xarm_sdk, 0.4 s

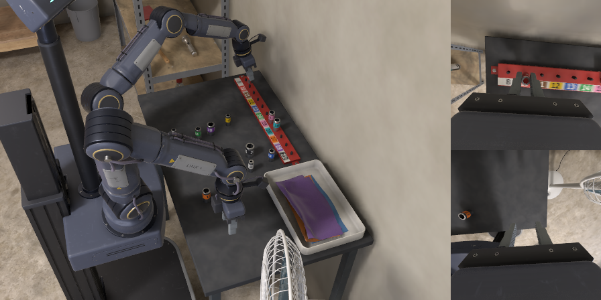R 308 -323 169, 0 0 -100, -1 -100 0, 40. L 658 412 70, 26 0 -97, 0 -100 0, 17. Base. Camera 44 -1061 1225, 23 67 -70, 94 -33 0
right.set_servo_cartesian([308.3, -323.2, 169.4, 179.8, 0.2, -0.6])
right.set_gripper_position(312)
left.set_servo_cartesian([658.1, 412.3, 70.4, 179.9, -14.8, 0.0])
left.set_gripper_position(131)
base.move(0.0, 0.0, 0.0)

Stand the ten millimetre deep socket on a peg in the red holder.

right.set_servo_cartesian([308.4, -323.1, 169.3, 179.9, 0.2, -0.6])
left.set_servo_cartesian([658.1, 412.5, 64.5, 179.9, -14.8, 0.0])
left.set_gripper_position(65)
base.move(0.1, -0.1, 0.0)
